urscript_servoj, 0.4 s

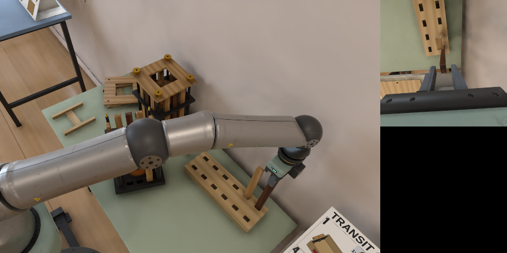R joints 23 67 -4 36 3 77 63, 698 -300 251, 0 0 -100, 100 2 0, 30. Torso joints 592. Base. Camera 214 -436 985, 42 46 -78, 78 -62 6
servoj([0.4060, 1.1646, -0.0677, 0.6343, 0.0594, 1.3433, 1.1058])
rq_move(185)
set_torso([0.592])
set_base([0.000, 0.000, 0.0000])

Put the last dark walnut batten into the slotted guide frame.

servoj([0.4051, 1.2000, -0.0701, 0.6606, 0.0639, 1.2833, 1.1136])
set_base([0.000, 0.000, 0.0006])
